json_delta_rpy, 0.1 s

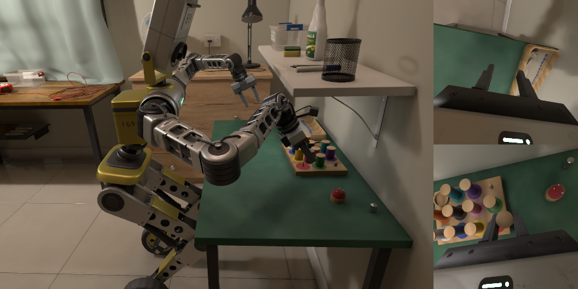R 533 -214 796, 57 0 -82, 0 -100 0, 29. L 408 294 830, 42 -3 -91, 90 -6 42, 49. Base. Camera 246 -1012 1212, -1 91 -42, 100 0 -3

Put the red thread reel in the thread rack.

{"right": {"position": {"x": -1.1, "y": 8.3, "z": -0.3}, "rotation": {"roll": 0.0, "pitch": 0.0, "yaw": -0.2}, "grip": 0.00}}
